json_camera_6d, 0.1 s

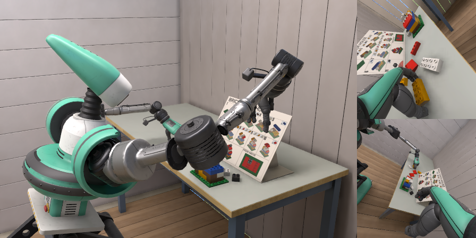R 243 13 1026, 1 95 30, -25 -29 92, 77, tips 15 1 124, 24 93 125, 6 92 125, -10 40 66, -22 39 59. L -7 131 1773, 24 83 50, -72 -19 67, 77, tips 15 0 124, 24 -93 126, 6 -93 125, -10 -40 61, -22 -40 56. Base. Camera 1426, -1 -96 -30
{"right": {"position": [0.243, 0.013, 1.026], "rotation": [-0.968, 0.083, -0.237, -0.251, -0.290, 0.924], "gripper": 0.077, "thumb": [0.015, 0.001, 0.124], "index": [0.024, 0.093, 0.125], "middle": [0.006, 0.092, 0.125], "ring": [-0.010, 0.040, 0.066], "little": [-0.022, 0.039, 0.059]}, "left": {"position": [-0.007, 0.131, 1.773], "rotation": [-0.650, 0.520, -0.555, -0.720, -0.187, 0.668], "gripper": 0.077, "thumb": [0.015, 0.000, 0.124], "index": [0.024, -0.093, 0.126], "middle": [0.006, -0.093, 0.125], "ring": [-0.010, -0.040, 0.061], "little": [-0.022, -0.040, 0.056]}, "base": [0.000, 0.000, 0.000]}

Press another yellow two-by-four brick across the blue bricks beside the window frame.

{"right": {"position": [0.243, 0.013, 1.026], "rotation": [-0.968, 0.083, -0.237, -0.250, -0.290, 0.924], "gripper": 0.077, "thumb": [0.015, 0.001, 0.124], "index": [0.024, 0.094, 0.125], "middle": [0.006, 0.092, 0.125], "ring": [-0.010, 0.040, 0.066], "little": [-0.021, 0.040, 0.059]}, "left": {"position": [-0.007, 0.131, 1.773], "rotation": [-0.650, 0.520, -0.555, -0.720, -0.187, 0.668], "gripper": 0.076, "thumb": [0.015, -0.001, 0.124], "index": [0.024, -0.092, 0.126], "middle": [0.006, -0.092, 0.125], "ring": [-0.010, -0.040, 0.065], "little": [-0.021, -0.039, 0.058]}, "base": [0.000, 0.000, 0.000]}
